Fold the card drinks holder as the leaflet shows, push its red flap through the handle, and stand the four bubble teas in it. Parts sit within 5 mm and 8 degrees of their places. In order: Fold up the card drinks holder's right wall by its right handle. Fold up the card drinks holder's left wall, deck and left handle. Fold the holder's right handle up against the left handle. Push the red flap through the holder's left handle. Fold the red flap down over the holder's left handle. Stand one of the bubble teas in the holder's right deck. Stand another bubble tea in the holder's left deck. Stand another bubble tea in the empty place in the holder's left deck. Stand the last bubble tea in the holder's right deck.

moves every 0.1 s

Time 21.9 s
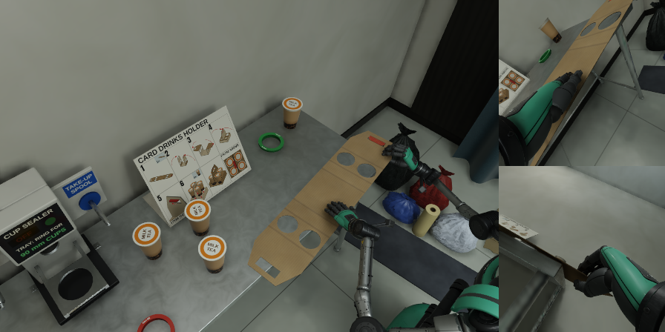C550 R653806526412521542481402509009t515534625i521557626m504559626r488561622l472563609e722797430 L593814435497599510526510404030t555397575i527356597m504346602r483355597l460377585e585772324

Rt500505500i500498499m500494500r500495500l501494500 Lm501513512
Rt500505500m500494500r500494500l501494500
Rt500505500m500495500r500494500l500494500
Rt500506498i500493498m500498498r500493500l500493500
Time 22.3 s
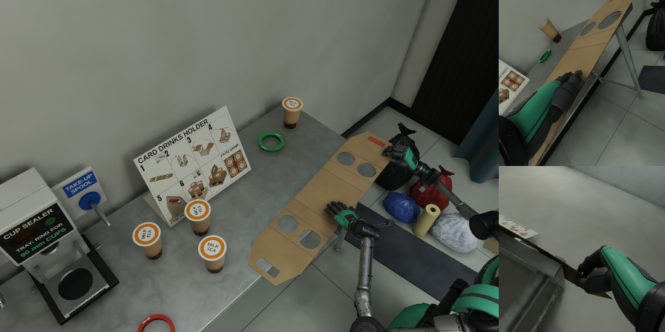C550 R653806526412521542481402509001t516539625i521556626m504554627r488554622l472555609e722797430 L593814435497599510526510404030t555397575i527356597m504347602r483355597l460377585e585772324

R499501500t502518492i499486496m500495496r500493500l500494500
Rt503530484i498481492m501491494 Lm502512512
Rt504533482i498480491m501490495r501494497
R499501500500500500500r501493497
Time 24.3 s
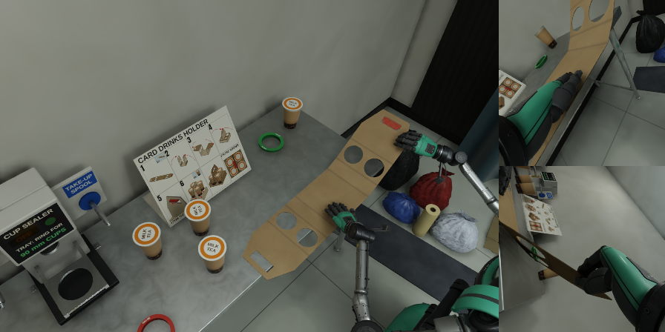C550 R651769508432533566434432467000t516540624i521552626m503551625r488549622l472549609e748798425 L592814434498599512516512402030t555397575i527356597m504347602r483355597l460377585e583771321

R483468477513502487500 L499508498
R480470478513500487500
R478474480513500487500 Lm501512511
R478478481513500486500
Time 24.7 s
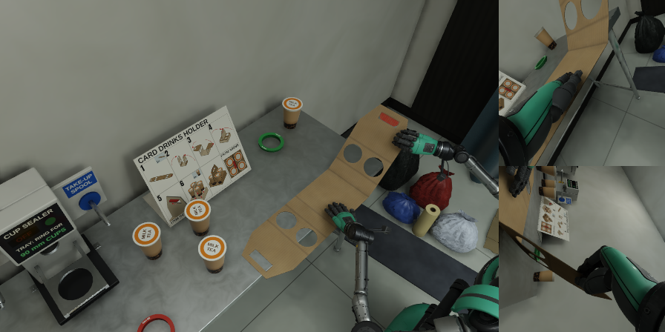C550 R643757499439532573423454456000t516540624i521552626m504551625r488549622l472549609e753790435 L592815434498599512515512402030t555397575i527356597m505347602r483355597l460377585e583771321

R479482482513500486500
R478485482513501486500
R477488480513501486500 Lm501512512
R476491479513501486500
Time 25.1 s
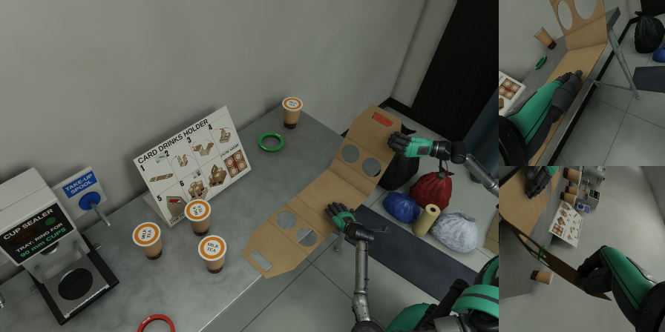C550 R634751491446530579416480450000t516540624i521552626m504551625r488549622l472549609e746786442 L592815434498599512515512402030t555397575i527356597m505347602r483355597l460377585e583771321

R475494479513500486500 Lm501512512
R474498478512500486500t503532483i498480490m501496498
R472502476510500488500
R468506474507500491500
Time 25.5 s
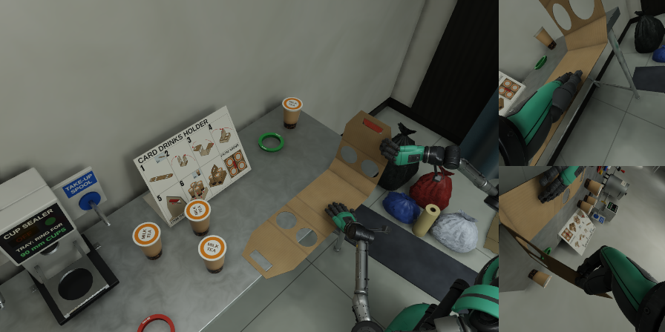C550 R624749481451525584414505449000t515539624i522551625m504551625r487550622l472549609e735782448 L592815434498599512515512402030t555397575i527356597m504346602r483355597l460377585e583771321

R465513471504500495500
R464521469500500500500
R467527472496500503500i498483492m500497499r502491495
R474530479493500506500i498485492l501498499
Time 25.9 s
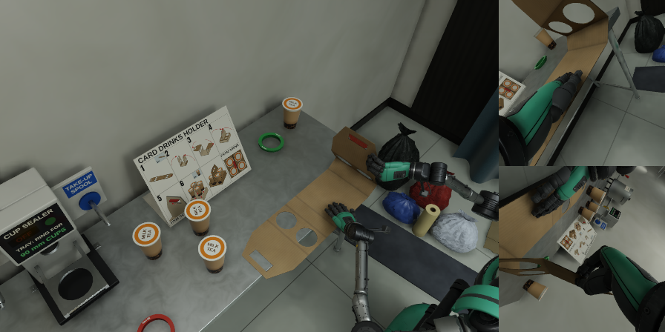C550 R610756469451525584414505449000t514538624i520549625m504551625r488551622l472550610e723787444 L592815434498599512515512402030t555397575i527356597m504346601r483355597l460377585e583771321

R483526488493500506500
R492516496r501492495
Lm501513513
R498503502t505534482m500497499
hold
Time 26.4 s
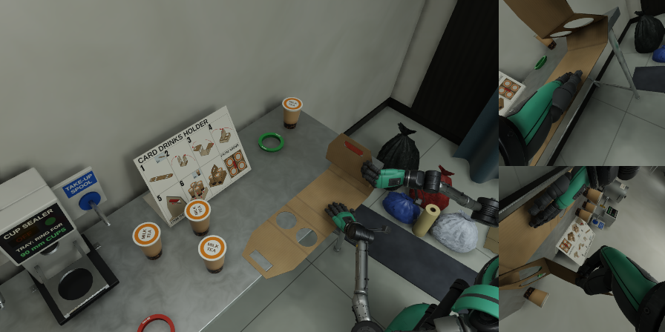C550 R608761466451526583414500449000t514539624i520550625m504552625r487551622l472549609e722791440 L592815434498599512515512402030t555397575i527356597m504346602r483355597l460377585e583771321

R498506502495500504500
R499511503490500509500
R500516504487500513500
R501519504486500515500
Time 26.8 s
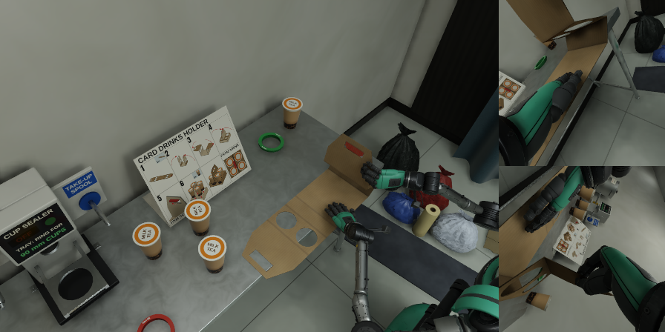C550 R608764467448529580415486449000t514539624i520550625m504552625r487551621l472549609e725794436 L592815434498599512515512402030t555397575i527356597m504346602r483355597l460377585e583771321

R502521505485500515500
R503523505485500515500
R499516501490500510500
R491501494498501502500e489507488
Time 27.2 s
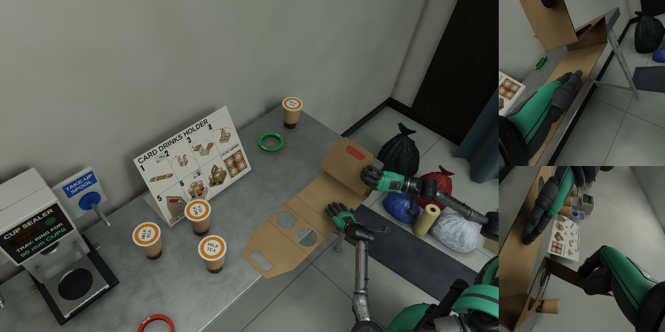C550 R609771467442532575420462454000t514539624i520550625m504552625r487551621l472549609e730799429 L592815434498599512515512402030t555397575i527356597m504346602r483355597l460377585e583771321

R483488487506501494500e474501497 Lm502513512
R478483483511501489500e466495504
R477483482512501486500e464491508
R476486482512501486500t506533483i500483492m500497499r502493496l500498499
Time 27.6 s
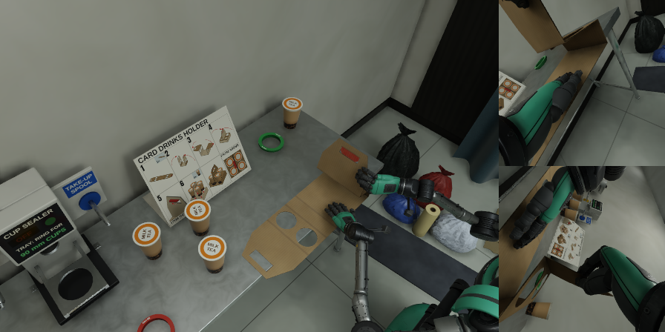C550 R601765460446530579416480450000t514539624i520550625m504552625r487551621l472549609e718797430 L592815434498599512515512402030t555397575i527356597m504347602r483355597l460377585e583771321

R486486492
R505482509497500503500
R521481523489500511500
R529482530486500515500r500495497 L501507498m502514513
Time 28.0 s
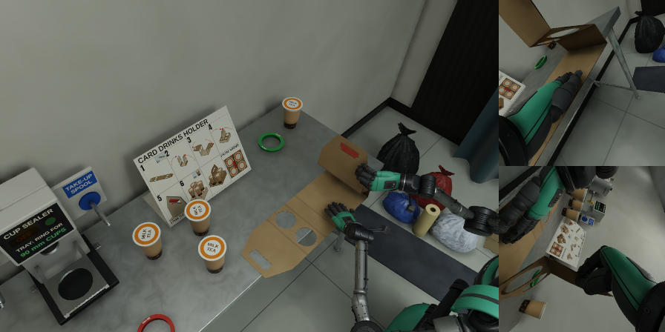C550 R602757461447530579415481450000t515539624i520551625m504552625r488551621l472548609e715795433 L591815434498599512515512402030t555397575i527356597m504346601r483355597l460377585e583771321

R530486532486500515500
R531489532486500515500e530504498
R532492533486501515500e530505496
R533496534486501515500e532503496
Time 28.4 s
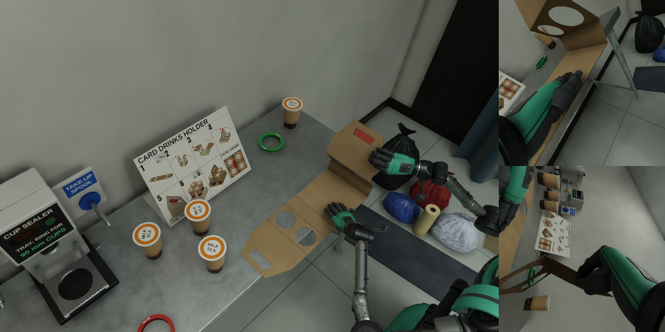C550 R615752473440533573422455456000t515540624i520551625m504552625r487551621l472548609e728796434 L591815434498599512515512402030t555397575i527356597m504347602r483355597l460377585e583771321

R534501534486501515500e535501496
R535505534486501515500e537499495
R534510533486501515500e539496496 Lm502514513
R533514532486501515500e542489500 Lm502514514
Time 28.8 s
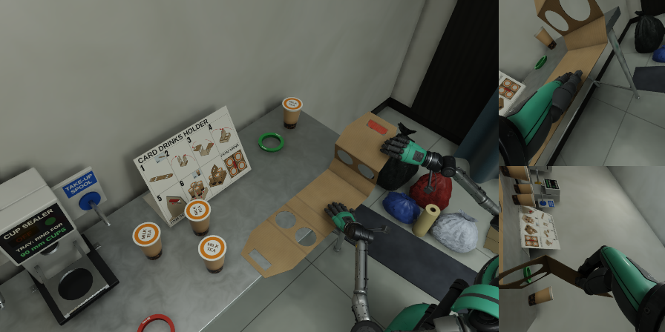C550 R629754486433533566435432467000t515540624i520551625m504552625r487551620l472548609e743795433 L591815434498599512515512402030t555397575i527356597m504347601r483355597l460377585e583771321

R530516529487501513500e542482504
R524515524490501511500e540474511
R519514519492500509500e542456523
R518516518492501508500i500481491r501496498e538444528
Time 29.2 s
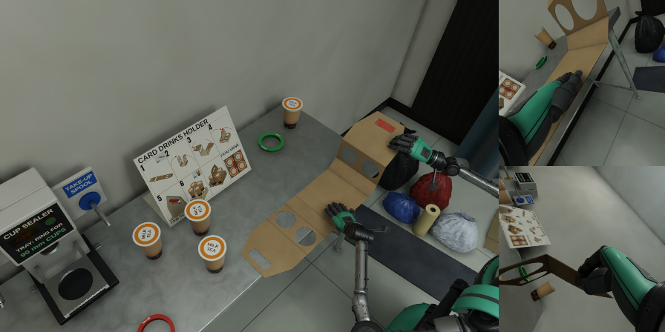C550 R639760496427531561447418479000t515540624i520551625m504552625r487550620l472548609e762782438 L591815434498599512515512402030t555397575i527356597m504346602r483355597l460377585e583771321

R522521521490501510500e528448521
R526526524489501511500
R518519516492500508500 Lm502514513
R507508507
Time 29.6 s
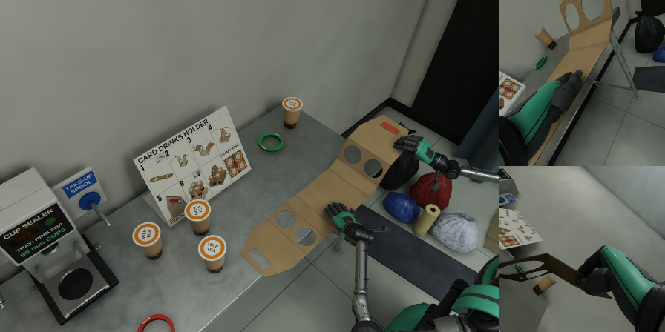C550 R648768503424528558459409490000t515540624i519552625m504552625r488550620l472547608e771766444 L591814434498599512515512402030t555397575i527356597m505347602r483355597l460377585e583771321

R500501501499500501500
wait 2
Ri500480490m500497499r501497499l501500500
hold
Rt503519492i500489495m500499499r500499499
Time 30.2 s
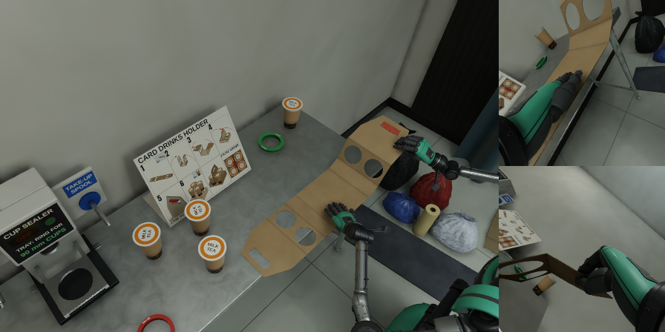C550 R648768504423528558460409491000t515540624i520552625m504552625r488551620l473548609e770766444 L591814434498599512515512402030t555397575i527356597m505347602r483355597l460377585e583771321

Rt500502500i500499500m501500500r499500500l499500500
Rt500499500i499501500m500501500r500501500l499501500 Lm501513512
Rt500499500i499501500m500502500r500501500l499502500
Rt500499499i499502499m500502500r500502500l500503500
Rt500498500i500503500m500503500r500503500l500503500
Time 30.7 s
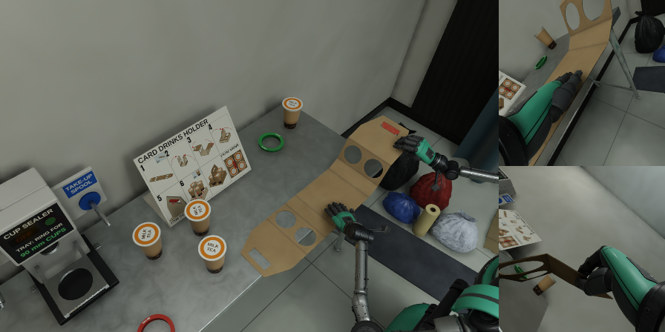C550 R648768503423528558460409491002t515537624i519554625m504554625r488552620l472550609e771766444 L591815434498599512515512402030t555397575i527356597m505347602r483355597l460377585e583771321

Rt500492500i500511500m500509500r500509500l499511501
Rt500489500i501512500m500512500r500512501l500516501
Rt500492500
Ri502504500m500505500r500507501l501509500
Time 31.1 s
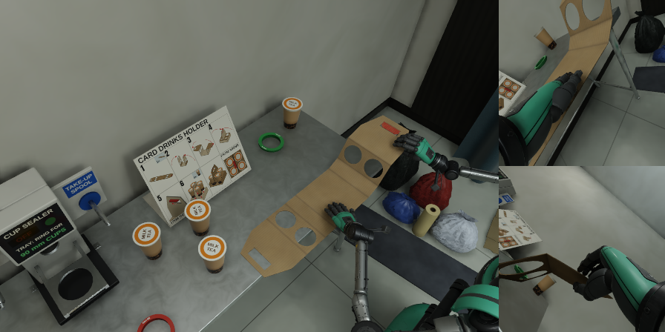C550 R648768503423528558460409491023t515528624i520566625m504566625r488564621l472565610e771766444 L591815434498599512515512402030t555397575i527356597m505347602r483355597l460377585e583771321

Rl501505500
hold
Rr500501500 Lm501513512
hold
R500500500
R502500499 Lm501513513
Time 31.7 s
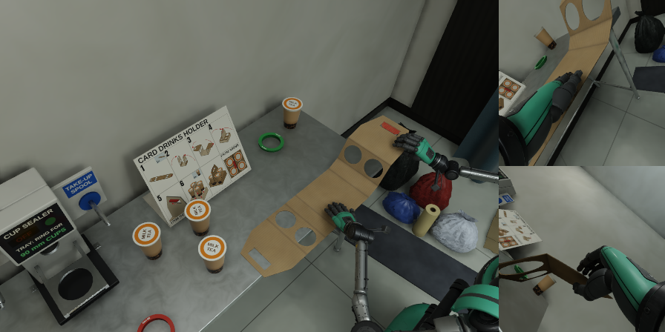C550 R648768503423528558460409491024t515527624i521566625m504566625r488567622l473569610e771766444 L591815434498599512515512402030t555397575i527356597m504347602r483355597l460377585e583771321

R506501494
R512502487
R517502481
R521502478
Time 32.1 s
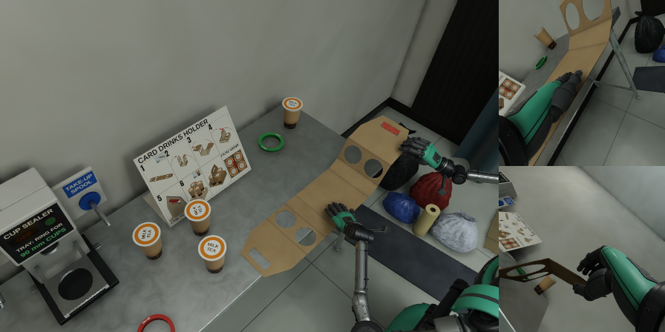C550 R654769497423528558460409491024t515527624i521566625m504566625r488567622l473569610e776761442 L591815434498599512515512402030t555397575i527356597m504346602r483355597l460377585e583771321

R521502476 L501501498
R516501475e514468498 L501487498
R509499475e512489491 L501470498m501513512
R504497475e512510483 L500454499m500511509
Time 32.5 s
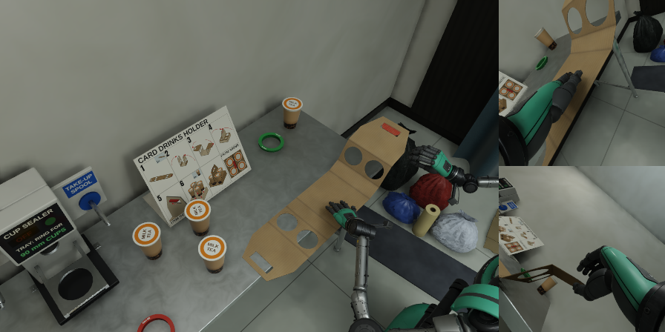C550 R660769487424528558460409491024t515527624i521566625m504566625r488567622l473569610e782750440 L592807433499600508515509401024t555397575i527356597m505359614r483355597l460377585e582768322

R502495480 L500454500m499497497
R501497489 L501474499m499491492
Lm500490491
Lm500491491
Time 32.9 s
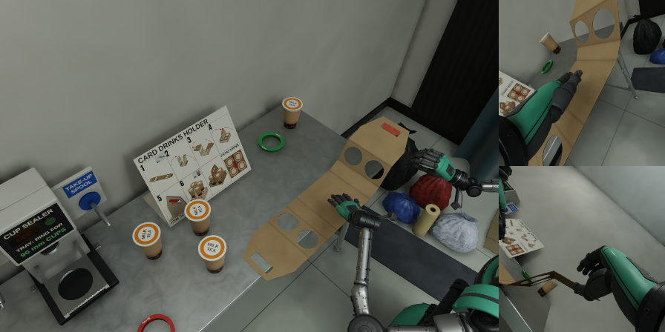C550 R660768483424528558460409491024t515527624i521566625m504566625r488567622l473569610e785754436 L592797433499600507515508401028t555397575i527356597m504351607r483355597l460377585e580764323

hold
hold
hold
R500500499 L501500500
R500500499
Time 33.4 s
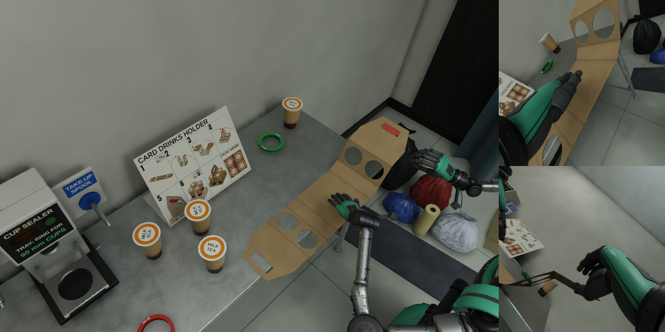C550 R660768483424528558460409491024t515527624i521566625m504566625r488567622l473569610e785754436 L592797433499600507515507401030t555397575i527356597m505347602r483355597l460377585e580764324

hold
hold
Rt503501500i500504501
Rt525511498i501523501m500512503r500504501
Rt545531487i503545495m500540504r498522503l497508500
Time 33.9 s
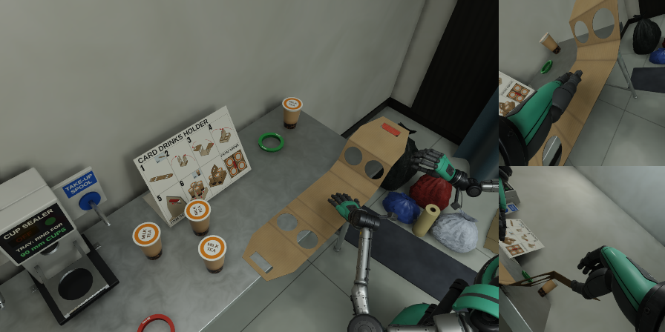C550 R660768483424528558460409491029t529532624i522579627m504573627r487569622l473569610e785754436 L592797433499600507515507401030t555397575i527356597m505347602r483355597l460377585e580764324

Rt548549471i505563478m500569490r496552495l492526495
Rt526558458i504550476m501567479r496564482l489543485
Rt496552459r497554473l490543478
Rt491529475i501510491l495528481
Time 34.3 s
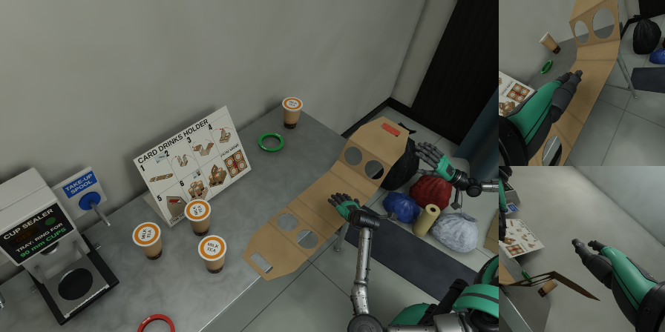C550 R660768483424528558460409491030t565596579i526637604m505646610r483638604l461616593e785754436 L592797433499600507515507401030t555397575i527356597m505347602r483355597l460377585e580764324

Rt488514490i500506493m500509491
Rt494505497i500505494m500507493r500504496l500504496
Rt496503499l500502498 Lt503501500i500501502
Rt498501500 Lt518516509i498509509m500505505r500502502
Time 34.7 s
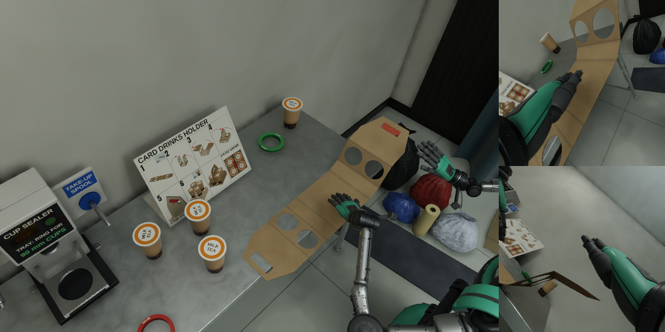C550 R660768483424528558460409491029t556604573i526643597m505654602r483645597l460623586e785754436 L592797433499600507515507401030t557397575i527357597m505347602r483355597l460377585e580764324

Rt501499501 Lt522544527i497517516m500516513r501509509l502502503
Rm500500499 Lt503573543i495532523m499529519r503521517l505506508
Lt462590542i496524517m499533516r504524518l509513513
Rt498500500m500500499 Lt442577524m500525510r504527515l509513512
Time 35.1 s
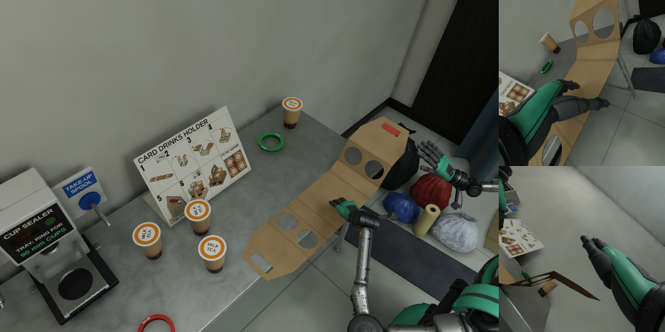C550 R660768483424528558460409491030t557603574i526643597m505653602r483645597l460623585e785754436 L592797433499600507515507401081t554478623i522386621m504380622r486377615l467386595e580764324

Rm499500500 Lt456545508i499510505m500517505
Rm500500501 Lt474522497m500511502r501512504l503505504
Lt489508498l502504503
Re501505497 Lm500503500r500502501
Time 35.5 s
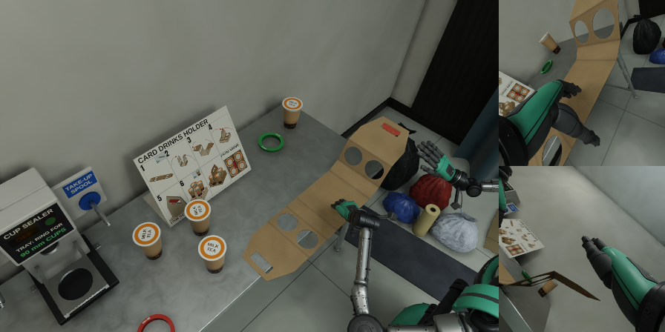C550 R660768483424528558460409491030t555604574i526643597m504654602r483645597l460623585e785754436 L592797433499600507515507401096t516512623i521394624m504393625r488393621l471394601e580764324

Rm500499500e502515491 Ll501502501
Re502523486
R500499499e500526483
R500499498499499500500e500524483 L502497500500501499500t500494501i500506501m500502500r500502500l500501501
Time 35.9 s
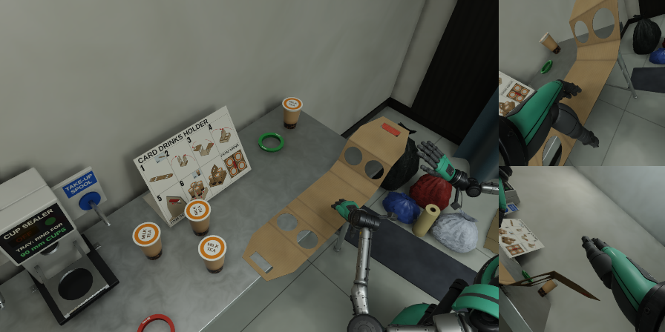C550 R660768483424528558460409491029t555604574i526643597m504653602r483645597l460623585e785762431 L592797433499600507515507401096t515512623i521394624m504394625r488393622l472396602e580764324

R505502491496497497500e505512482 L513486504503509497500t500488501i500512501m500508500r500508500l500505503
R510505483493495493500 L525472508508517494500t500485501i500515501m500512500r500512500l500508505
R510508480491495490500 L527463509513520492500t500487500i500513500m500512500r500512500
R506512480491495489500 L523463507515520492500t500488500i500512500m500512500r500512500l501508504
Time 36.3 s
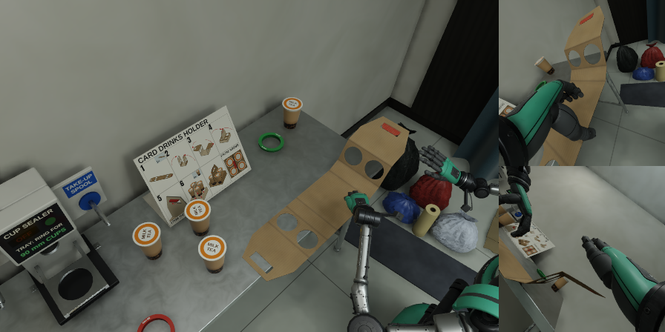C550 R663772476424542550451413498029t555604574i526643597m504653602r483645597l460623585e789762424 L601786436510598519493519402071t515495624i521412625m504406625r488406622l472405607e580763324

R502514483490496490500 L514465505517518492500t500487500i500512500m500512500r500512500l501510503
R498516485489496490500 L506466503520515492500t500493500i500511500m500512500r500512500l500512502
R496517486489497490500 L497470499522512492500t500495500i500505500m500512500r500512500l500511501
R493517486490497490500 L489474495524509493500t500497500i500504500m500505500r500505500l500504500
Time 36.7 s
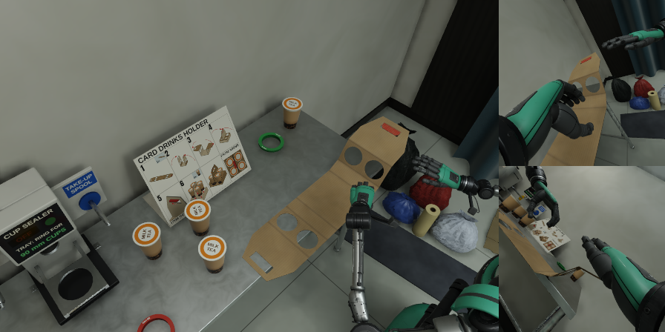C550 R663779469429559538438422507029t555604574i526643597m504653602r483645597l460623585e790766419 L604772438526587542477548415049t515486624i521423625m504421625r488421622l473418609e581766320

R489516485490496490500 L480480491525504494500m500505500r500505500l500504500
R486517486490496489500 L472486488526500494500t500497500l500503500
R485518487489497489500 L465494483525497495500i500501500m500502500
R483518488489498489500 L460501479525493496500t500491499i500505499m500503499
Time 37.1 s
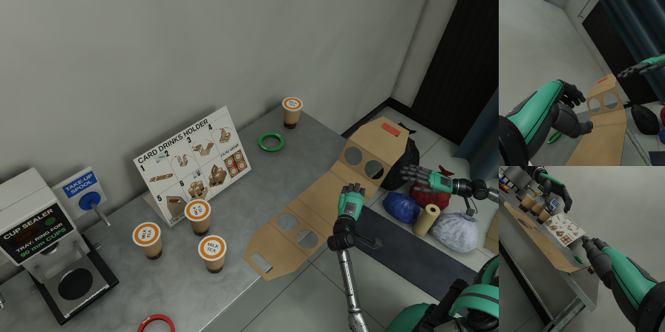C550 R657787463437574524427433515029t555604574i526643597m504653602r483645597l460623585e781782413 L592765433532564570481576438043t515483624i521425625m504424625r488424622l473421609e587775310

R480517489490499489500 L456510473524489497500t500499500i500501500m500501500l500501500e535538478
R478516489491499488500 L453518469522485498500i500499500
R476515490492499488500 L453525465519483499500
R474515491492499488500 L454531461516481499500
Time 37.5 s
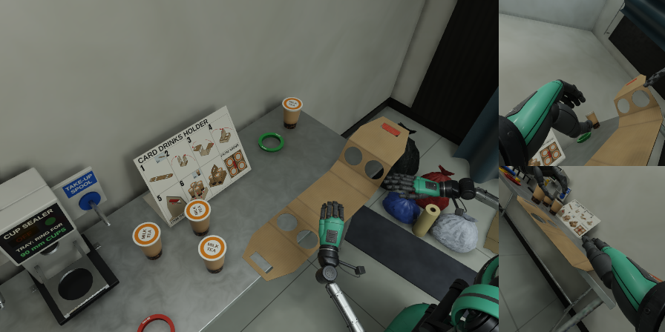C550 R648795458451586512417449522029t555604574i526643597m504653602r483645597l460623585e769790419 L573771421516539591494592462041t515481624i521425625m504425625r488424622l473422609e603791302

R471514493492500487500 L459535459513480499500
R469513494493501487500 L463538458510480500500e547524498
R468512495494502487500 L467540457508480500500e543518499
R466510497495502487500 L471540455506480500500e541515501
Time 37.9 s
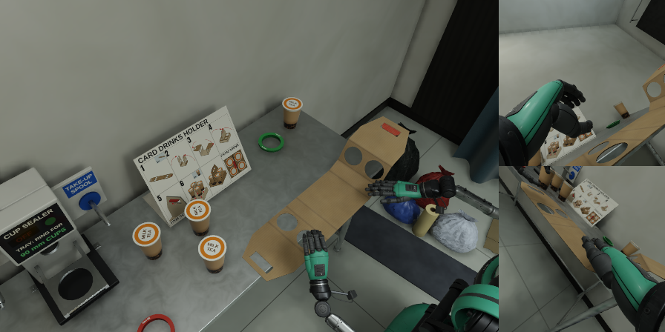C550 R635801455468595503409469527029t555604574i526643597m504653602r483645597l460623585e751795428 L556785404488525596503597475042t515482624i521425625m504425625r488424622l473422609e622802301

R465507499497503486500 L475541454504480500500e539512503
R464505501498504486500 L478542454503479501500e536509505
R464504504500505487500 L482543454501480501500
R465504507501505488500 L486541455500481500500
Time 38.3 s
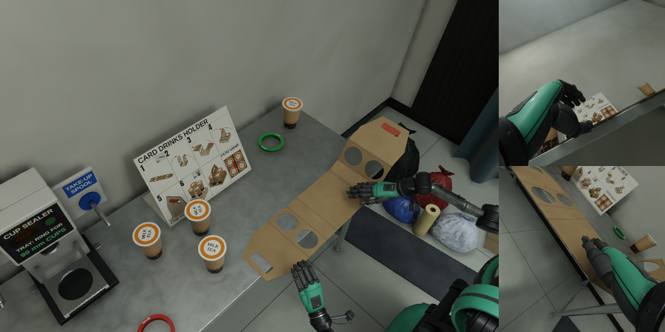C550 R620804456489599501406489533029t555604574i526643597m504653602r483645597l460623585e727795435 L546802384461521590508598480042t515482624i521425625m504425625r488424622l473422609e637806303

R477502506501504492500 L492528470500487500500
L498512488
R500499500
hold
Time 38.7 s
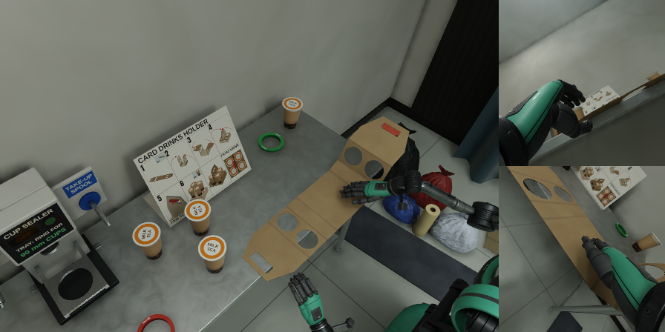C550 R616804457494600502407493535029t555604574i526643597m504653602r483645597l460623585e718793436 L544807379454521586509598481042t515482624i521425625m504425625r488424622l473422609e642807305

hold
hold
R500509500
R501518500
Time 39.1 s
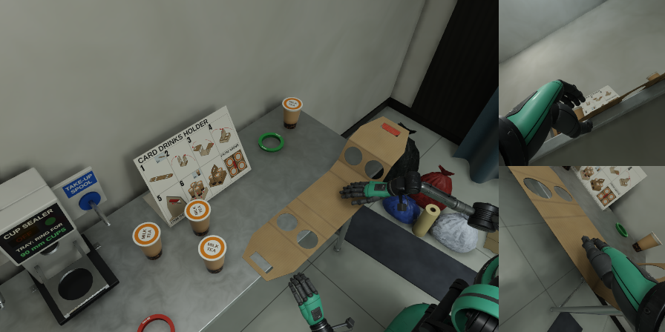C550 R616806457493600502407493535029t555604574i526643597m504653602r483645597l460623585e719793436 L544807379454521586509598481042t515482624i521425625m504425625r488424622l473422609e642807304

R501524500
R500522499
R500514499
Ri500500501m500499502
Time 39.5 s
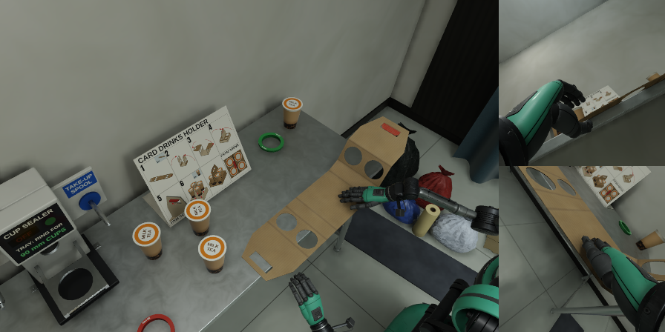C550 R616812457492600503407491535031t555604574i526644596m504656598r483646597l460623585e722795434 L545807379454521586509598481042t515482624i521425625m504425625r488424622l473422609e642807304

Rm501496505
Ri501499502m501496505r500499501
Rm501497504
R500505500i501498502m501497504
R500506500i500496503m501496505
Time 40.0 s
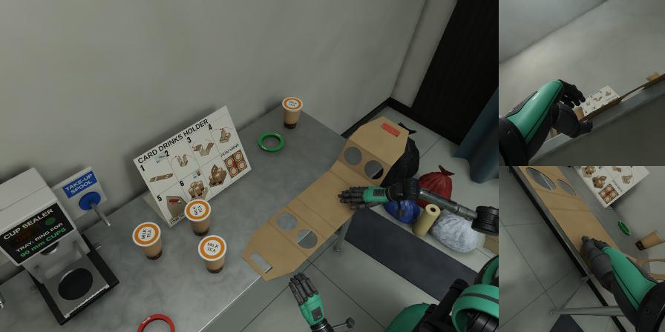C550 R616813457491600503407490535032t555604574i527644596m504656598r483645597l460623585e722795433 L545807379454521586509598481042t515482624i521425625m504425625r488424622l473422609e642807304

Ri500497503m501495506
Ri501499501m501494507r499499501
Rm501494508
Rm501493508
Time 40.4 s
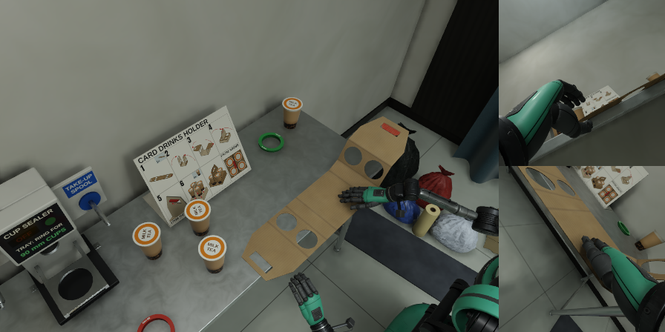C550 R616813457490599503407490535031t555604574i527644596m504656599r482645597l460623585e722796433 L545807379454521586509598481042t515482624i521425625m504425625r488424622l473422609e642807304

L498500502
Ri500498502m501492508r500499501 L490500509
Rm501493508 L482500517
Rm501492509r500500501 L479500522e476499513
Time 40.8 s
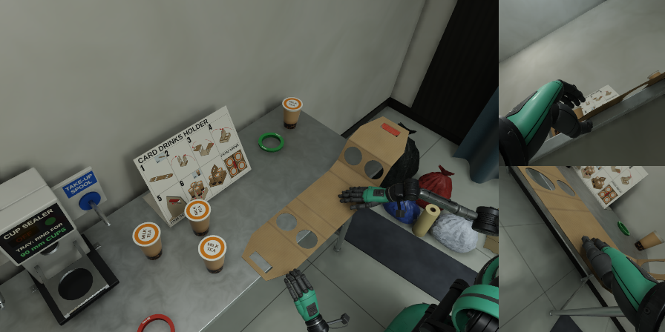C550 R616813457490599503407489535031t555604574i527644596m504655599r482645597l460623585e722796433 L540807383454521586509598482042t515482624i521425625m504425625r488424622l473422609e639807307

Rr500500501 L479500523
Rm501491510 L478500522
Rr500501499 L480500520499501500500
Rr500500499 L487500513
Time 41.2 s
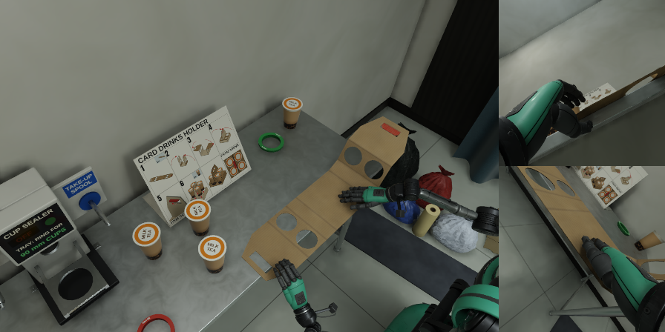C550 R616813457490599504407489535031t555604574i527643597m504655600r482645597l460623585e722796433 L531807392455521587509598481042t515482624i521425625m504425625r488424622l473422609e629806314

Rm501490511
Rr500500499
Rr501500500
Rr500500501
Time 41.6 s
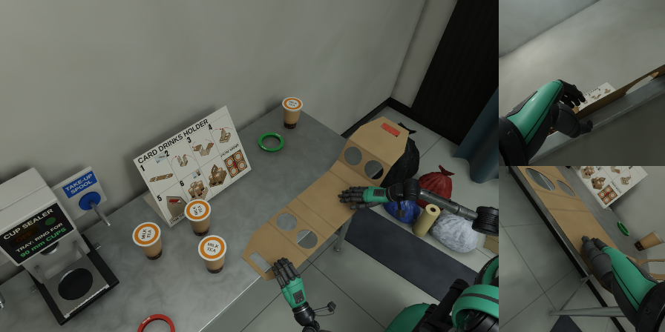C550 R616813457490599504407489535030t555604574i527643597m504655600r482645597l460623585e723796433 L531807392455521587509598481042t515482624i521425625m504425625r488424622l473422609e627805315

Ri499499502m501489511
L499501501
Rm501490510r500499500
Rm501489511
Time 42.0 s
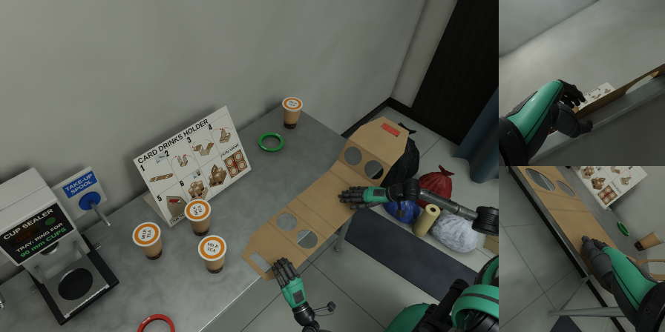C550 R616812457490599504407489535030t555604574i527643598m504654601r482644598l460623585e723796433 L531807392455521586509598481042t515482624i521425625m504425625r488424622l473422609e627805315

Ri500498502
hold
Rm501488511
Ri500500499m501488512 Lt500495500i500504500m500505500r500505500l500504500
hold
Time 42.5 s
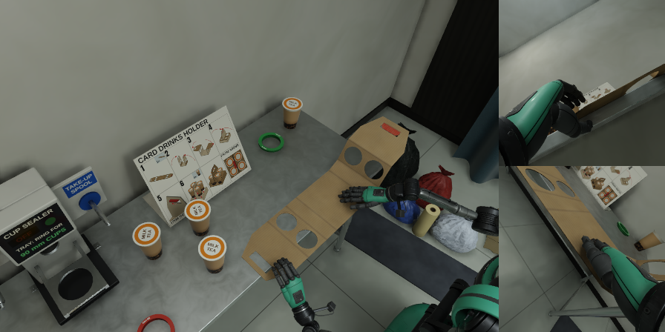C550 R616812457490599504407489535030t555604574i527643598m504654601r482645597l460623585e722796433 L531807392455521586509598481038t515480624i521427625m504427625r488427622l472424609e627805315

Lt500495500i500504500m500505500r500505500l500504500
Ri500499501 Lt500496500i500504500m500505500r500505500l500504500
Ri500501500 Lt500496500i500504500m500505500r500505500l500505500
Lt500496500i500504500m500505500r500505500
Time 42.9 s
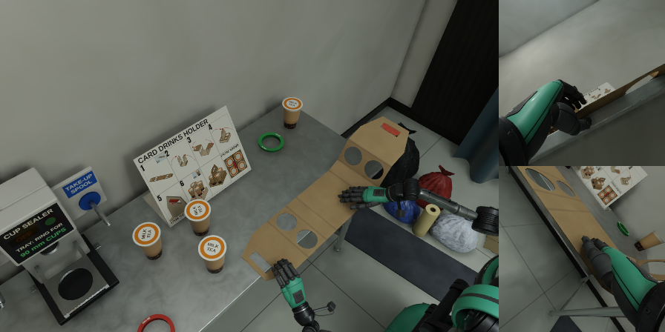C550 R616812457490599504407489535030t555604574i527644597m504654601r482645597l460623585e722796433 L531807393455521586509598481027t515475624i521432625m504434625r488433622l472430609e627805315

Rm501487513 Lt500496500i500504500m500505500r500505500l500505500
Lt500496500i500504500m500505500r500505500l500505500
Lt500495500i500504500m500505500r500505500l500505500
Lt500495500i500504500m500505500r500505500l500506500
